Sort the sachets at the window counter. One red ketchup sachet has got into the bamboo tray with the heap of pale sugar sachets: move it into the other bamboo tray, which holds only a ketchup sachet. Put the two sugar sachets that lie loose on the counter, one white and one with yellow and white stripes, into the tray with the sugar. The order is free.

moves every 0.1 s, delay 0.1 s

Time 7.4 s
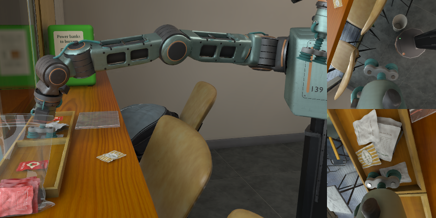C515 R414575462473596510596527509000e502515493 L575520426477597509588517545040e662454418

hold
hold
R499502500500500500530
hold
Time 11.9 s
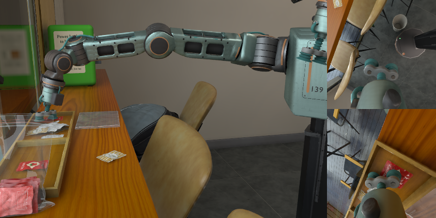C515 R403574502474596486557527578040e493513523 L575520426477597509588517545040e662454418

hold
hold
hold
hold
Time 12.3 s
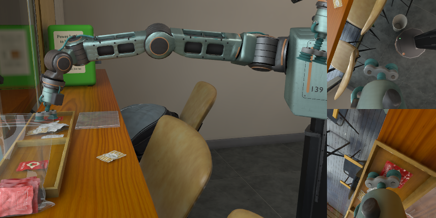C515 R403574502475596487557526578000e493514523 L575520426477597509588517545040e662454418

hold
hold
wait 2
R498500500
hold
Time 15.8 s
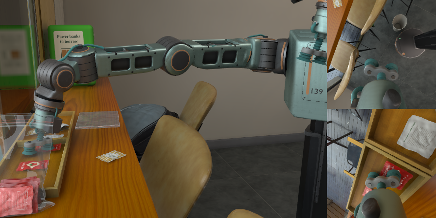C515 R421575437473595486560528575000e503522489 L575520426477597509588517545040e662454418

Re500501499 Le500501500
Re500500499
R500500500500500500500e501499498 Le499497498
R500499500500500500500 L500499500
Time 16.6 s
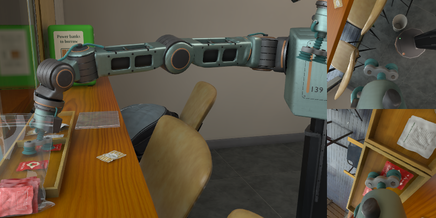C515 R421575437473595486560528575000e503521489 L575519426477597509588517545040e662454418

hold
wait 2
R501501500
hold
hold
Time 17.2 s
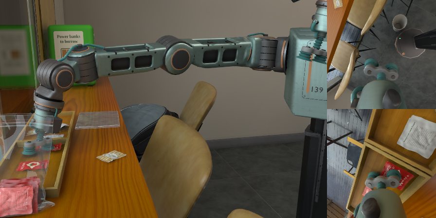C515 R421575437473595486560528575000e503521489 L575519426477597509588517545040e662454418

hold
R500500499501500500530
hold
R500500500500500500500
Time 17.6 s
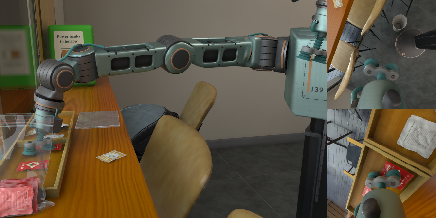C515 R422575437473595487560527575000e503522489 L575519426477597509588517545040e662454418

hold
hold
hold
R500498500
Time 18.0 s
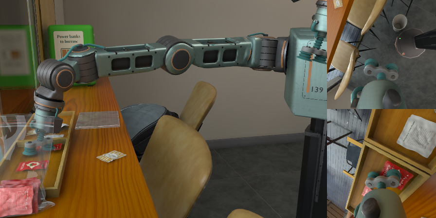C515 R422575437473595487560527575040e503522489 L575519426477597509588517545040e662454418

R502491499
R508482497499499500500
R520474495498498501500
R531471495497499503500
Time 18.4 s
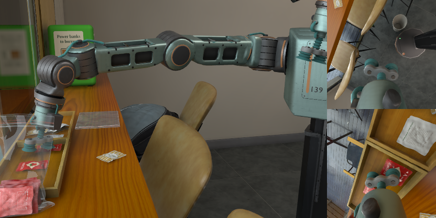C515 R423572437473595486559528576040e504516488 L575519426477597509588517545040e662454418

R540473496495499505500
R545479496494498506500
R547485497494498504500 L501500500
R549490496496498501500
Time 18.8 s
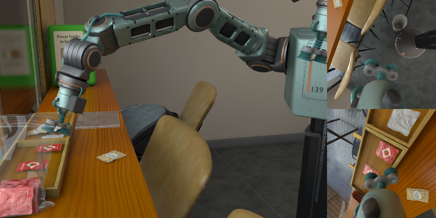C515 R438561435467592479555537575040e521488478 L575519425477597509588517545040e662454418

R549495496499498498500
R549497495501498496500
R544499495501499495500
R538501495501499496500
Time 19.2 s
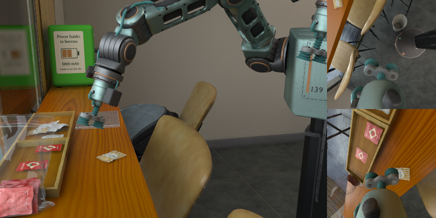C515 R458557433468591474554540575040e539475472 L575519426477597509588517545040e662454418

R527502497
R516502498
R507502499
hold
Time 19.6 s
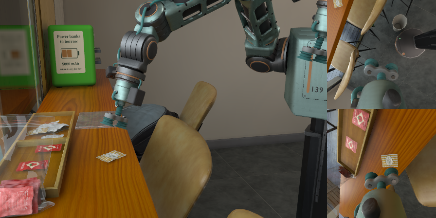C515 R470557432471592475554538575040e548471470 L575519425477597509588517545040e662454418

hold
hold
R496510499501500499500
R492520497503500497500
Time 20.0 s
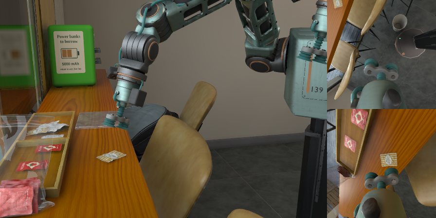C515 R471558432471592475554537575040e548471470 L575519426477597509588517545040e662454418

R488529496504500494500
R486532495505500494500
R487529495503500496500
R490523495501500498500
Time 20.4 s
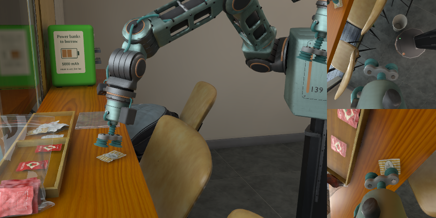C515 R466570430478596481557528577040e539480468 L575519425477597509588517545040e662454418

R493516495
R495511496
R497507497
hold
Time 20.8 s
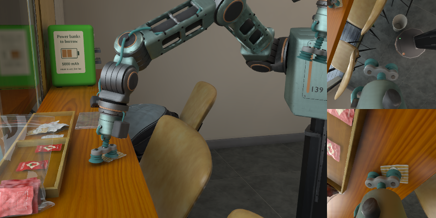C515 R463576428479596481557527578040e533487468 L575519426477597509588517545040e662454418

hold
R500501500500500500460
hold
hold
hold
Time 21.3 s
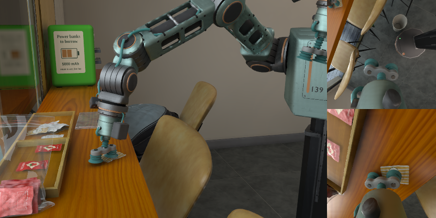C515 R463576428480596482557527578040e533487468 L575519426477597509588517545040e662454418

hold
hold
R500501500
hold
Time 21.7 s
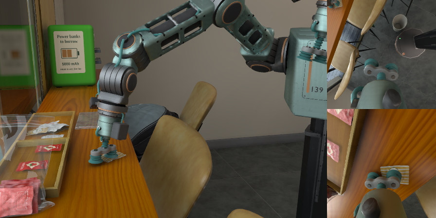C515 R463577428480596482557526578000e533488468 L575519426477597509588517545040e662454418

hold
R497492503
R493484509
R486478521499502501500
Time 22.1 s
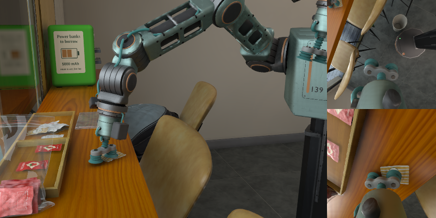C515 R462576428480596482557526578000e532487468 L575519425477597509588517545040e662454418

R478478531499504502500
R473481538498506503500
R470486541497508504500
R469490542496509506500
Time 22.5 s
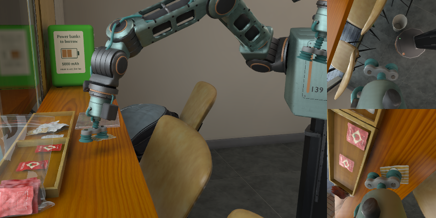C515 R454567440477596482560529574000e529481474 L575519426477597509588517545040e662454418

R469491543495510508500
R470493543495511507500
R469494543496512506500
R468496544498512503500
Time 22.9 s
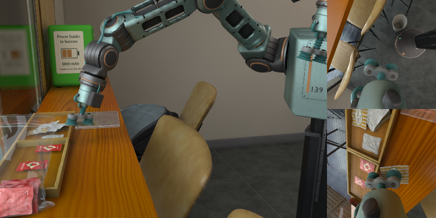C515 R441563457467592480568538563000e525478481 L575519425477597509588517545040e662454418

R468498544500512500500
R468500544502512496500
R469501543503512494500
R469502544502511493500
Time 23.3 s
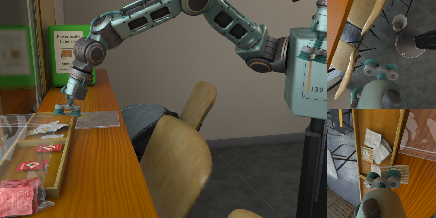C515 R426562477465593488579536549000e512482494 L575519426477597509588517545040e662454418

R469504544501510494500
R470506542501509496500
R471508541501507498500
R474511536500504500500
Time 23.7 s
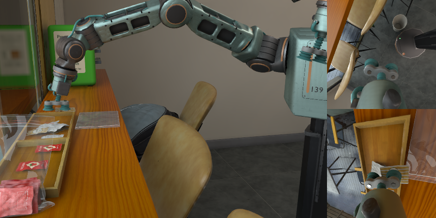C515 R413564495472596495588527538000e500493510 L575519426477597509588517545040e662454418

R479514530
R486518519
R493520509
R497517502
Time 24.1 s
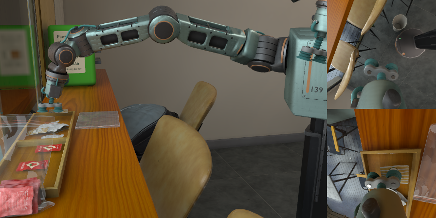C515 R405570506473596495589527536000e496502518 L575519426477597509588517545040e662454418

R499513500
R500508499
R501504500500500500500
R500502500
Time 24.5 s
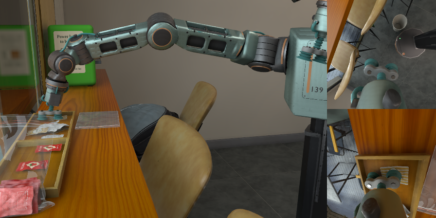C515 R405575506472596495589528536000e495506518 L575519425477597509588517545040e662454418

hold
hold
R500502500500500501530
hold
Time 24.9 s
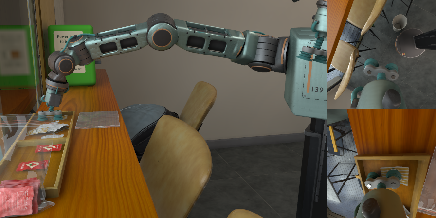C515 R405576506473596495589527536000e495506518 L575519426477597509588517545040e662454418

hold
hold
R499501500
hold
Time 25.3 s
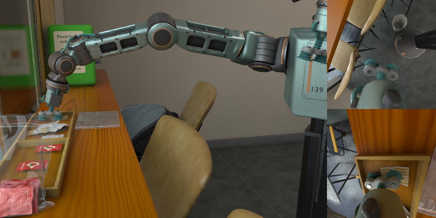C515 R405576506472596496589527536040e495506518 L575519426477597509588517545040e662454418

R500500500
R501493500
R502483500
R508471500500500501500
R516462501499500502500
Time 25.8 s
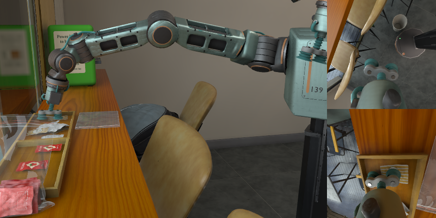C515 R405573507472596495589528536040e495503518 L575519426477597509588517545040e662454418

R525459502499500504500
R530461504499500506500
R535465504499500507500
R537469505500500506500e538454480
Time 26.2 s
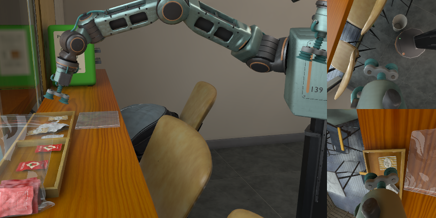C515 R414557508467594494587533536040e505483511 L575519426477597509588517545040e662454418

R535474505500500505500
R529480505500500504500
R521487503
R514492502500500501500
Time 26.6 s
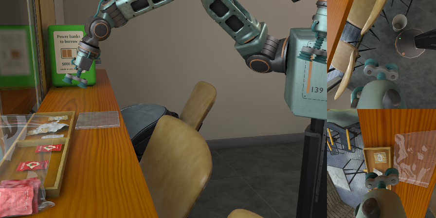C515 R428546510458591493584541535040e519467504 L575519426477597509588517545040e662454418

hold
R502499500
hold
hold
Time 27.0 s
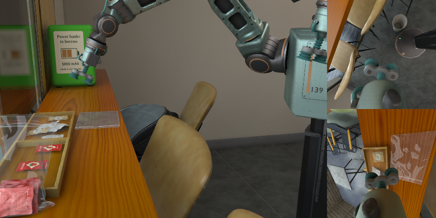C515 R432544511458590493584542535040e523464503 L575519426477597509588517545040e662454418

hold
hold
hold
hold
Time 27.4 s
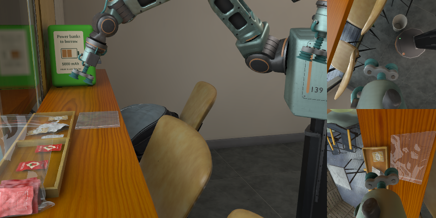C515 R432543511458590493584542535040e523464503 L575519426477597509588517545040e662454418

hold
hold
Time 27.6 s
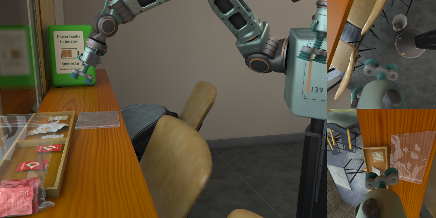C515 R432543511458590493584542535040e523464503 L575519426477597509588517545040e662454418

hold
R500500500
done
